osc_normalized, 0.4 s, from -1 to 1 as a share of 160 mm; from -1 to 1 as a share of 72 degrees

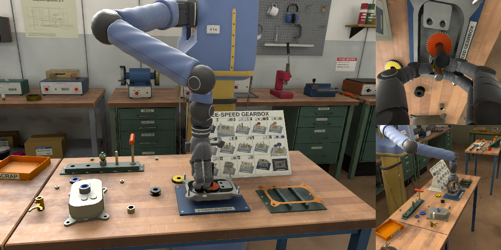R 807 -173 65, 1 0 -100, 99 15 1, 19, tips 0 -24 159, 15 18 160, -15 18 161. Base. Camera 1659 -273 552, -95 6 -31, 6 100 2

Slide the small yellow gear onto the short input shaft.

[0.000, 0.000, 0.000, 0.000, 0.000, 0.000, 0.80, 0.000, -0.055, 0.026, 0.000, 0.043, 0.018, 0.000, 0.043, 0.019, 0.000, 0.000, 0.000]
